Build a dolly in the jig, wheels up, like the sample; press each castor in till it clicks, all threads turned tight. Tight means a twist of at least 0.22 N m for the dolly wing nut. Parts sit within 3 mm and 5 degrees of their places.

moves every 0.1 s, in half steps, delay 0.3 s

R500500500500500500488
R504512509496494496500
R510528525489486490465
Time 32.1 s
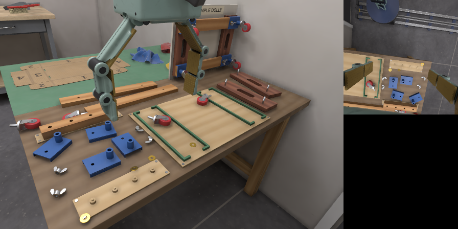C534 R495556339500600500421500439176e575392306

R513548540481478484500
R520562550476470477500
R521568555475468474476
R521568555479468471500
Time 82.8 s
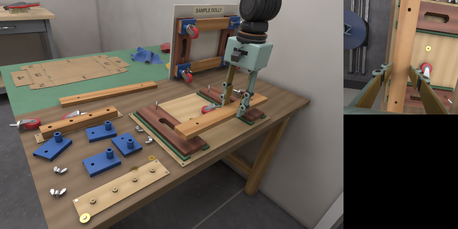C534 R564599416500600500439500579057e587415357

R500510500
R500508500
R500508500
R500508500
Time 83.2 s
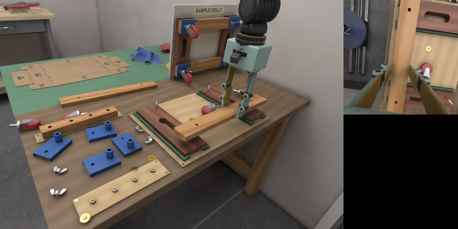C534 R564601416500600500439500579057e586417358

R500508500
R500508500
R500508500
R498508499
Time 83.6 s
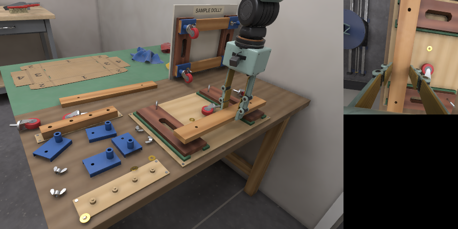C534 R564604416500600500439500579057e586418359

R498508499
R500510500
R500510500
R501508498
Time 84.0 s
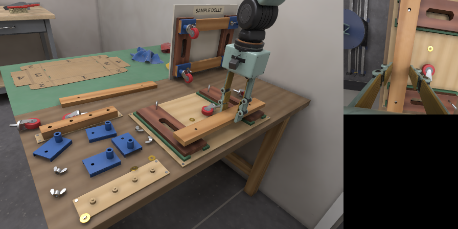C534 R563606416500600500439500579057e585420360

R501506498
R500508500
R499508502
R500508500
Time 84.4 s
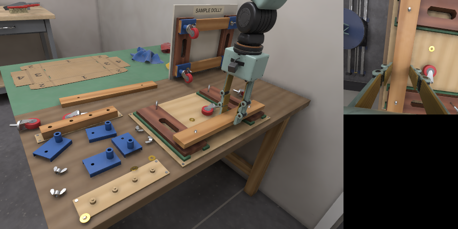C534 R563608416500600500439500579057e585421361

R500508500
R500508500
hold
hold
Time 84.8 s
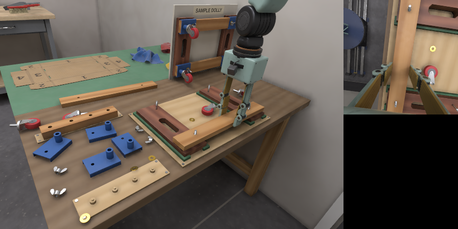C534 R563611416500600500439500579057e584423363

R500502500500500500519
hold
hold
hold
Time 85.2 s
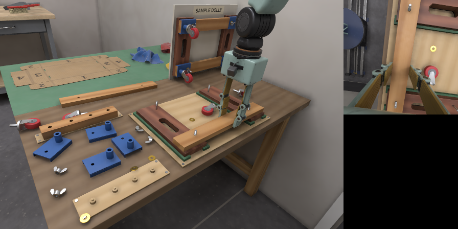C534 R563611416500600500439500579057e584423363

hold
hold
hold
hold
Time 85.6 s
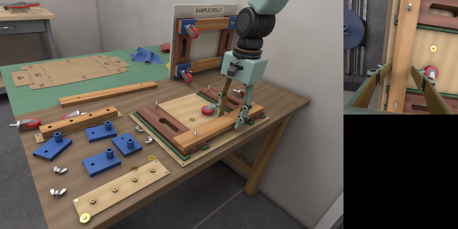C534 R563611416500600500439500579076e584423363

R500478500
R496454503500500500495
R470440516504500502500
R439448532504502504489
R413472544504502504500
R401492555506502505493
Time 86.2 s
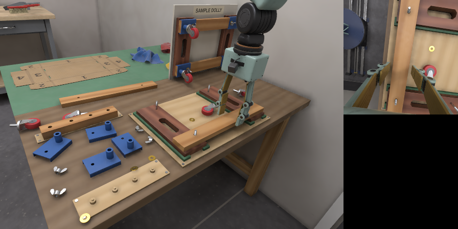C534 R563605417499600501439499579073e585418359

R393506558510502507500
R394510554510502507494
R393510556511502510500
R393512558511502510494
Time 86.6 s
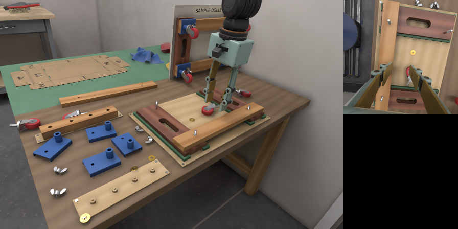C534 R546599426497600504440495580058e578420358

R395510557512502511500
R392510555512500511494
R393512556513502509500
R393510556513502509494
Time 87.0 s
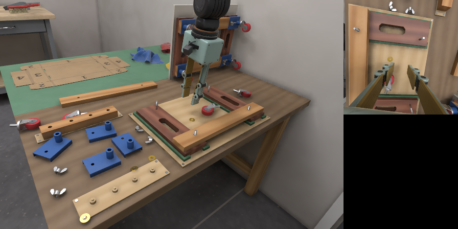C534 R523601438493599509442489580045e567430360

R393510558512502511500
R393512558512502511494
R393512556512502511500
R393512556514502512493
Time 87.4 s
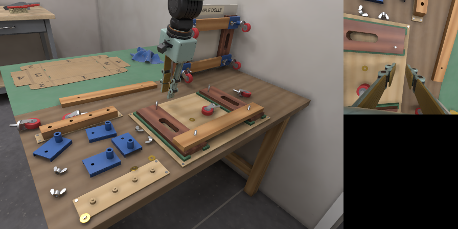C534 R497603452489598517444480580032e553444363

R393512558515502510500
R393512558515502510494
R393512558515502510500
R395512557514502512497
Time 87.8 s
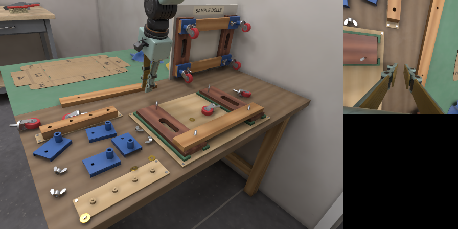C534 R474605464485596523446473580019e543460365

R399512554512500511500
R406512553513500509493
R418512548513502509500
R426512541512502508500
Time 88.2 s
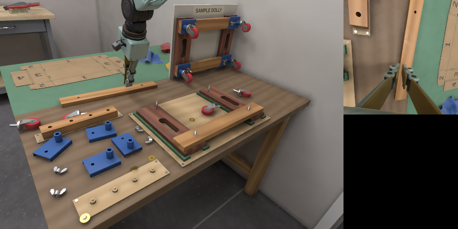C534 R454607474481594529449466579008e535476367

R441506533512500508500
R457508528510500507500
R478504518
R490504511
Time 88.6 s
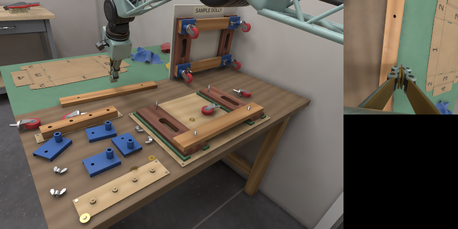C534 R436608484479592534451460577000e527502368

hold
hold
hold
hold
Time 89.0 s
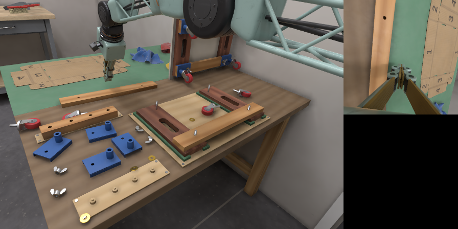C534 R430609487477590537452456576000e525512368

R499518502
R497540501
R497552496
R504544488498502499500
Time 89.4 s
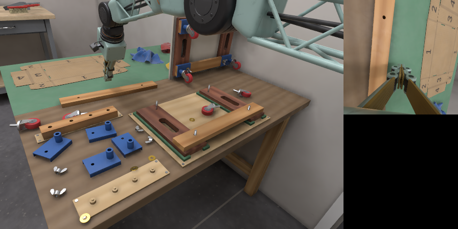C534 R430610487476590537452456576000e525512368

R515524474494506495500
R524512461490508493500
R529500452487508494500
R529502452487508494500
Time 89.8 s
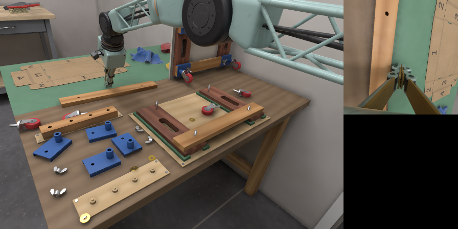C534 R430619485477590536453457577000e525516367

R529506452487506491500
R530504450487506491500
R531504451484508492500
R530502454484508492500
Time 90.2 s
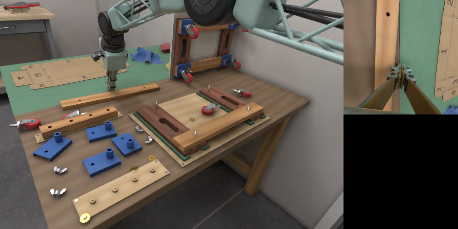C534 R436620476483594531456465583000e524503366

R526502457486508493500
R523502462487506494500
R513504478491504496500
hold
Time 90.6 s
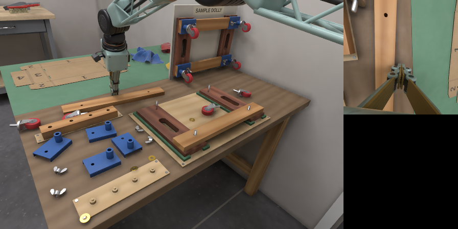C534 R442620467488596524458474587000e525497365

hold
hold
R499484502
R502464501500500500515
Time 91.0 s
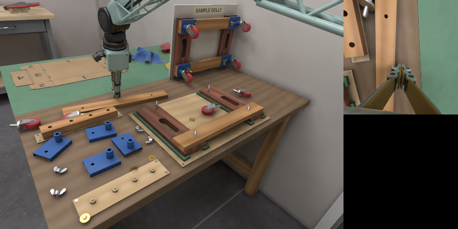C534 R445620462492598518461480590000e525495364

R509444496498500499500
R519440489493500496540
R537446476482500491540
R548454466476500490540
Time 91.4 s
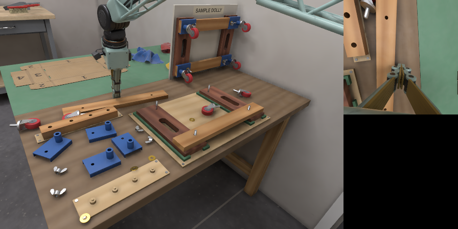C534 R445615462492598518461480590000e526490364

R545470469478500491540
R534480477482500491540
R517492488489500495527
hold
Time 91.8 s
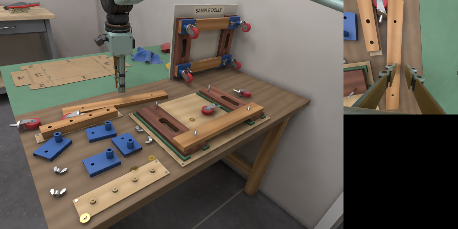C534 R453604456497600507460493591047e529484365

hold
hold
hold
hold
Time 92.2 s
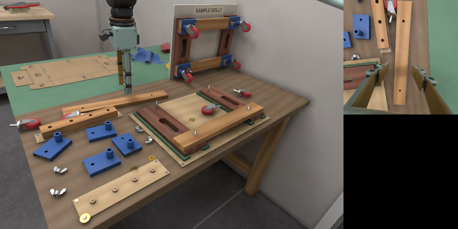C534 R456602454499600501460499592081e530485366

R501526503498494499500
R502550505498488499500
R501570507500488500500
R503566504500492500500
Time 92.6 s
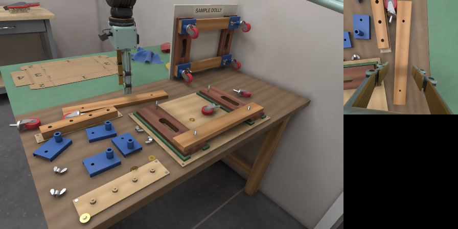C534 R456602454500600500460499592081e530486366

R501554503502496501500
R499538502502498501500
hold
R499504502
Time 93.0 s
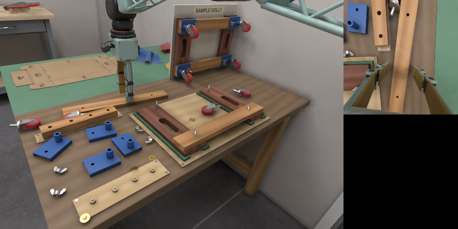C534 R457616455500600499453501588081e529498368

hold
R500500500500500500465
hold
hold
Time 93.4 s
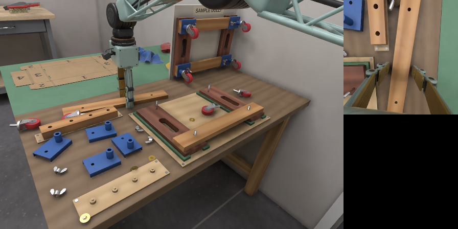C534 R457619455500600500452500588081e529499368

hold
hold
hold
hold
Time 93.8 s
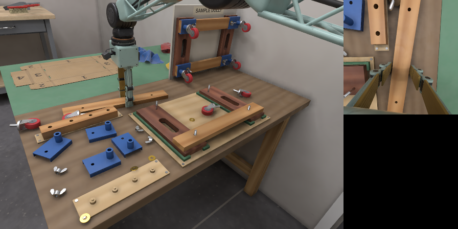C534 R457619455500600500452500588059e529499368

hold
R500476500
R503448499
R517412502
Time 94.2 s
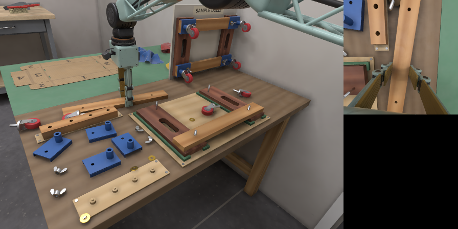C534 R457619455500600500452500588057e529499368

R537400503499498502500
R569412506497494501500
R596438510498494499500
R614470513496494498500
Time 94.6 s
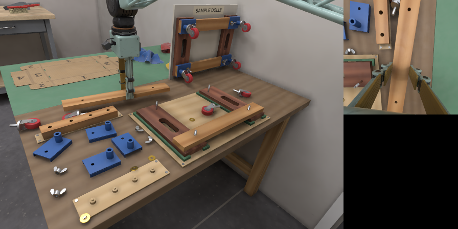C534 R459607455500600501452499588057e530490367

R620484511496494498500
R622496512498494499500
R622498512498494499500
R620496511497492496500
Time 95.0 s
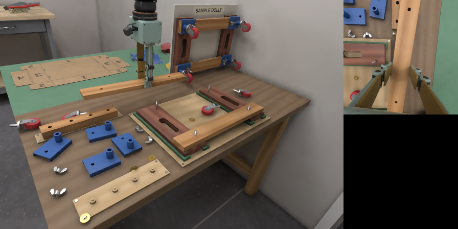C534 R480596458499600501447499585057e542467368

R620496511497492496500
R615502511497494496500
R609506510498494499500
R580514506
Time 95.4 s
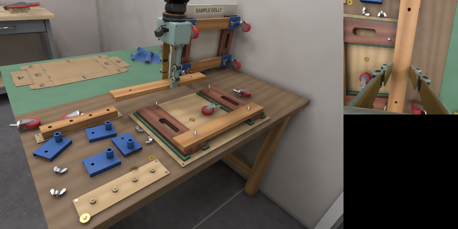C534 R510596460499600501441499581057e560451371

R549516505499498497500
R521510504
hold
hold
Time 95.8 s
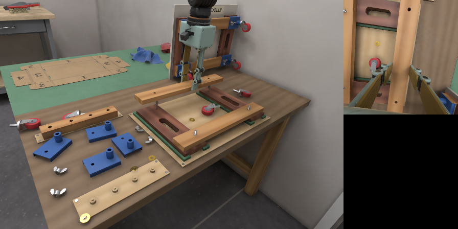C534 R527598462498600500439499579057e570446373

hold
hold
R501498498
R501500498
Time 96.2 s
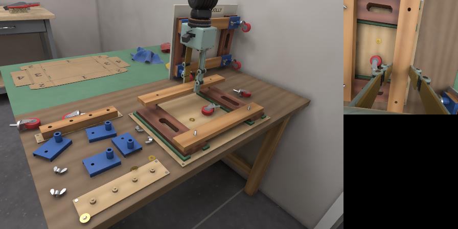C534 R529599462501600500439500579057e570447374

R500504500
R498508499
R498510499
R500508500
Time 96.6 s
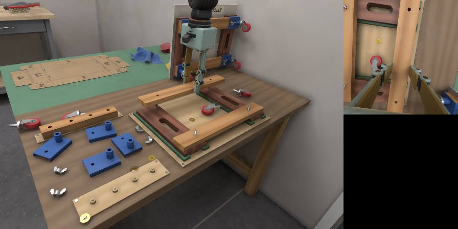C534 R529600462500600500439500579057e570447374

R500508500
R500510500
R500510500
R500508500
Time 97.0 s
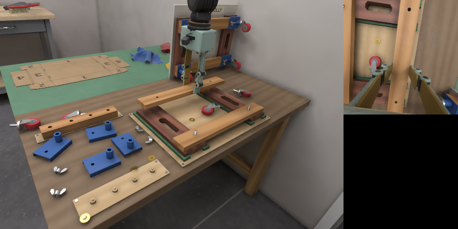C534 R529602462500600500439500579057e570449375

R500508500
R501508498
R501508498
R500506500
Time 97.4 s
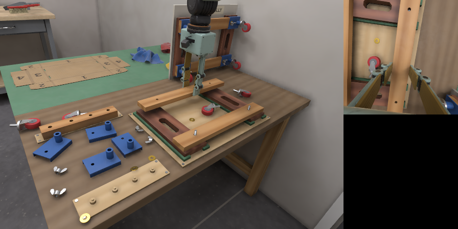C534 R529604462500600500439500579057e569450375

R500508500
R500510500
R500508500
R500508500
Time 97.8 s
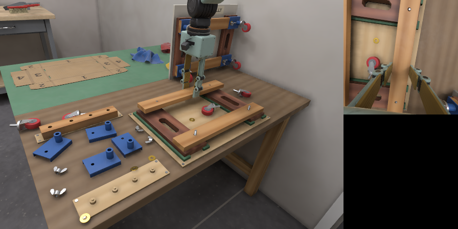C534 R529607462500600500439500579057e569452376

R500508500
R500510500
R500508500
R500506500
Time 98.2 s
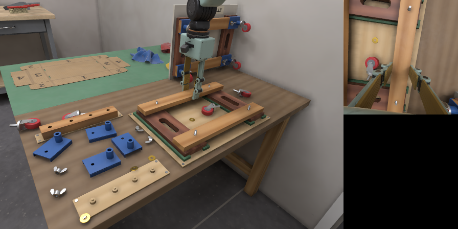C534 R529609462500600500439500579057e569453377

R501502498
hold
hold
R500502500500500500519
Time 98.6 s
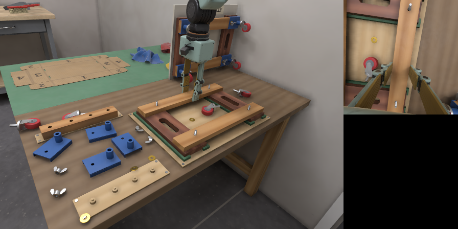C534 R529611462500600500439500579057e568454377

hold
hold
hold
hold
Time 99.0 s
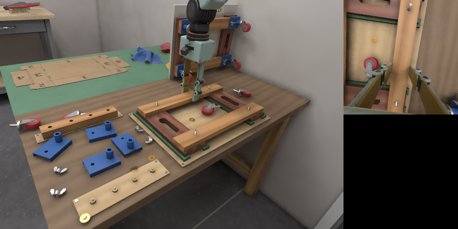C534 R529611462500600500439500579065e568454377

hold
R500478500
R496456498
R478440482500500500497
R453444465498502499493
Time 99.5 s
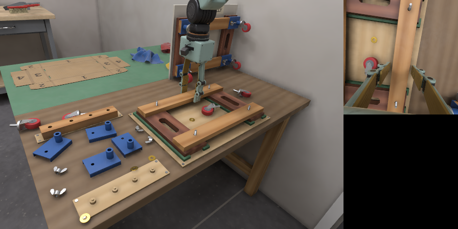C534 R529611462500600500439500579076e569453377

R429460444498504499500
R417482434498506499494
R410498430498506499500
R409502432500506500496
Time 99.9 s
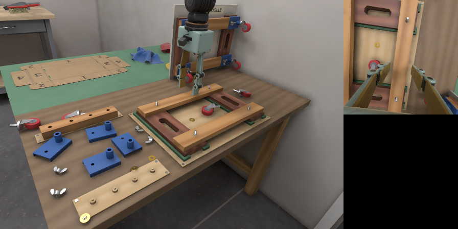C534 R522599457500600500440500580069e564445370

R410502430499506502500
R411500428497506501496
R412500431497504501500
R410502430499504502496
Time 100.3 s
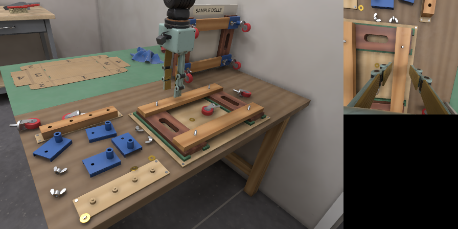C534 R502598441501600501443500583061e552442361

R412502431499506502500
R412502431499506502496
R412502431499506502500
R410502430499504502496
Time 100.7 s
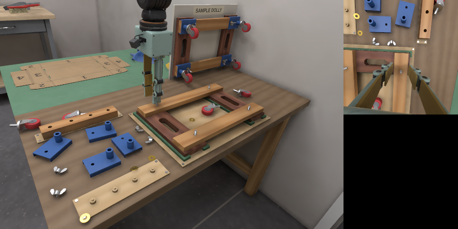C534 R485599428501600500446500584053e543442354

R413502434499504502500
R423502439497504501500
R441502452498504504500
R460504469498504504500
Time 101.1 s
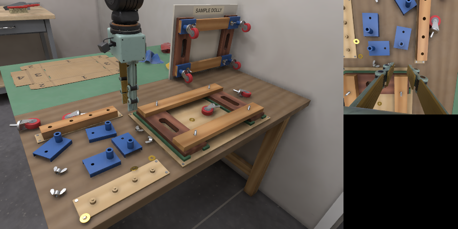C534 R463599410501600501450500587045e528444342

R481500484
hold
R501500503
hold
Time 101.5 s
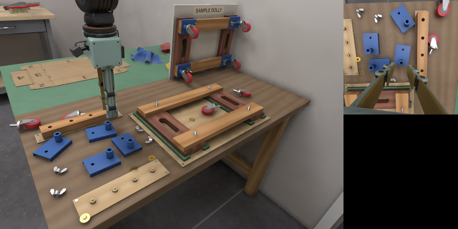C534 R452599401501600500453500588045e523446338

hold
hold
R498522499
R496546500
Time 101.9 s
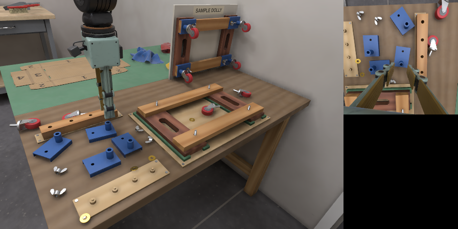C534 R451600401500600500453500588045e523446338

R496562500
R496562498
R497548501
R500534500
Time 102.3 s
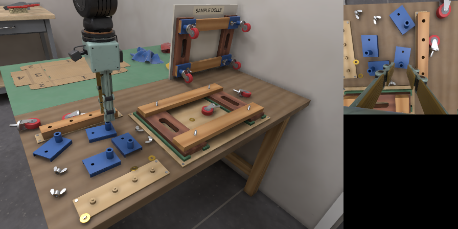C534 R450606401500600499453501588045e521452340

R500514500
hold
hold
R500498500500500500465
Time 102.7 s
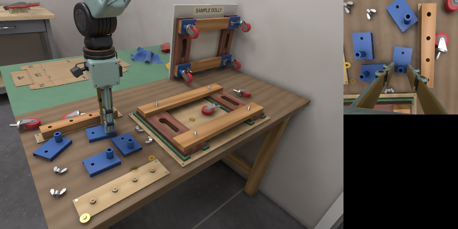C534 R450616401500600499453501588045e519457341

hold
hold
hold
hold
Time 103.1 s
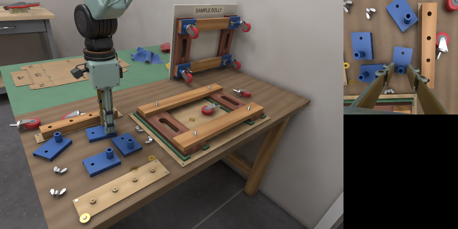C534 R450615401500600499453500588045e519456341

hold
hold
hold
R502476501
